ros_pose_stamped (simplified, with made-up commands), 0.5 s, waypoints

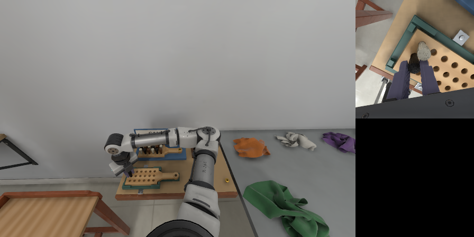R 560 260 64, 1 0 -100, 75 -66 1, 17. Base. Camera 256 3 646, 80 3 -60, 4 -100 0
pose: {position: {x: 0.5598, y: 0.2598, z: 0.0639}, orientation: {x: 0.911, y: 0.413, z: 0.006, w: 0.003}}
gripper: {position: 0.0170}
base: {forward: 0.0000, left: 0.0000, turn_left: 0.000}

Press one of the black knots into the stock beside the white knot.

pose: {position: {x: 0.5589, y: 0.2588, z: 0.0629}, orientation: {x: 0.911, y: 0.413, z: 0.004, w: 0.007}}
gripper: {position: 0.0320}
